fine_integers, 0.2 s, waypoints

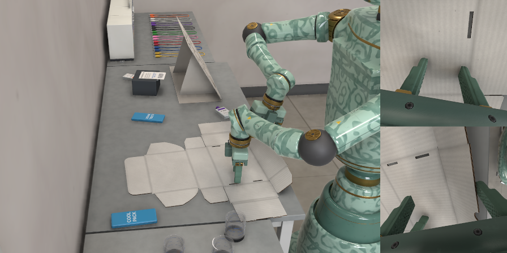R 377 -92 72, 30 1 -95, -95 -6 -30, 98. L 477 50 15, 1 0 -100, 14 99 0, 50. Base. Camera 759 1128 856, -10 -85 -51, -99 11 1
37742,-9162,7180,-21199,19916,-3073,9825,47730,5025,1506,2271,31270,-19,5014,0,0,0

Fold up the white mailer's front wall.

38100,-9068,7417,-21580,20475,-2247,6534,47468,5054,761,2314,31359,-139,5005,16,-2,-1
